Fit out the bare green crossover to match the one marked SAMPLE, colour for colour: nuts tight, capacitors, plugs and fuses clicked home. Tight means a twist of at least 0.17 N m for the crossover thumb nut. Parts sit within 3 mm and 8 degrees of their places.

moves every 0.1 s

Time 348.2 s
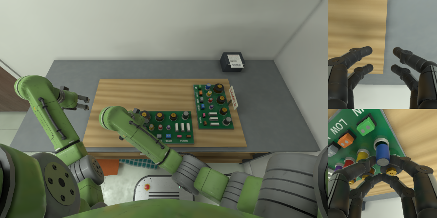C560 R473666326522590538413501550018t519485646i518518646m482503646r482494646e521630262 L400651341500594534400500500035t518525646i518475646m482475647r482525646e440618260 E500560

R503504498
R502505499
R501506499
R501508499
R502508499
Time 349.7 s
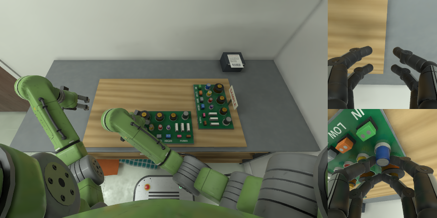C560 R473669326522590537413501550018t519484646i518518646m482503646r482494646e522632262 L400650341500594534400500500035t518525646i518475646m482475647r482525646e440618260 E500560

R501500499t500524488i500465481m500466476r500534477
R501501499t500508497i500487496m500487494r500513494
Rt500499500i500500501m500501500r500499500
Rt500499500i500501500
R501502499t500499500i500501500m500501500r500499500
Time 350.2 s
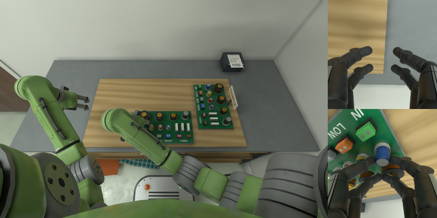C560 R473669326522590538413500550022t519482646i518520647m482506647r482492647e522632262 L400650341500594534400500500035t518525646i518475646m482475647r482525646e440618260 E500560

Rt500499499i500502499m500501499r500499499
Rt500495500i500505500m500506500r500494500
R501493499t500487500i500512500m500517500r500483500
R501481499t500489501i500510500m500519500
R510471501500498501500t500495500i500505500m500515500r500488500
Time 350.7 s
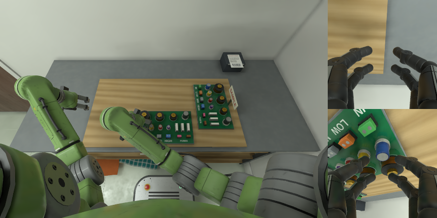C560 R474664326522590538413500550044t519470646i518530646m482521647r482477647e522631262 L400650341500594534400500500035t518525646i518475646m482475647r482525646e440618260 E500560

R529466505499495501500t500502500i500499500
R546469507499493500500i500496500
R556478509498491500500
R559485510498490500500e533500488
R558490509498490500500e530499486 Le499504501
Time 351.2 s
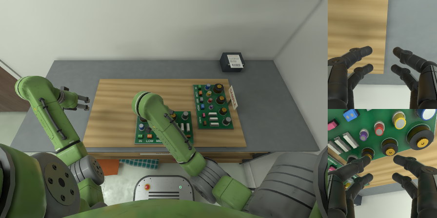C560 R499652331513592538406499535038t519473646i518527646m482526647r482474647e535631258 L400651341500594534400500500035t518525646i518475646m482475647r482525646e440619260 E500560

R554493509499491500500
R550495509499492499500
R546495511499492499500
R543497514498492499500
R541498515498493500500
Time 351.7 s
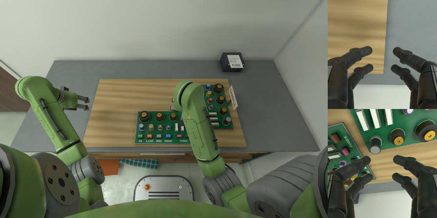C560 R525650338507593536402500519038t519473646i518527646m482526647r482474647e545631253 L400651341500594534400500500035t518525646i518475646m482475647r482525646e440620260 E500560

R541498514499493500500
R542499510499493499500
R543499506499493499500
R542500502499494500500
R540500499499494500500
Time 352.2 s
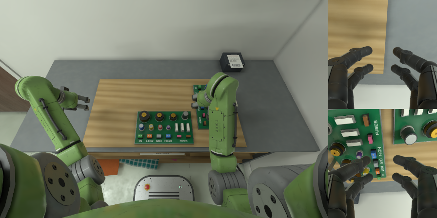C560 R547650342501594535400499506038t519473646i518527646m482526647r482474647e548630254 L400651341500594534400500500035t518525646i518475646m482475647r482525646e440620260 E500560

R534501497500495499500
R526503497500496499500
R516503497499497499500
R507501498
hold
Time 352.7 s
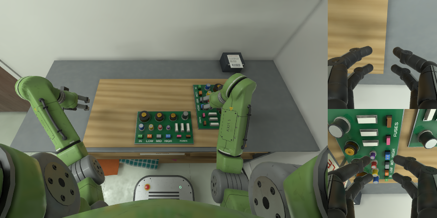C560 R557651341500594534400500499038t519473646i518527646m482526647r482474647e550630253 L400651341500594534400500500035t518525646i518475646m482475647r482525646e440620260 E500560

hold
hold
hold
hold
hold
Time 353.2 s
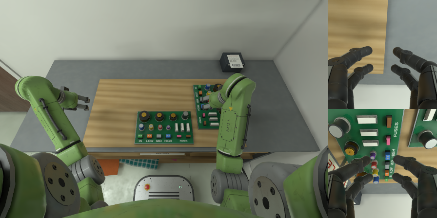C560 R557651341500594534400500500038t519473646i518527646m482526647r482474647e550630253 L400651341500594534400500500035t518525646i518475646m482475647r482525646e440620260 E500560

hold
hold
hold
hold
hold
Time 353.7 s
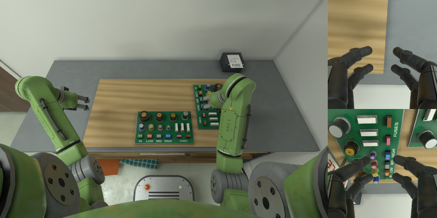C560 R557651341500594534400500500038t519473646i518527646m482526647r482474647e550630253 L400651341500594534400500500035t518525646i518475646m482475647r482525646e440620260 E500560

done
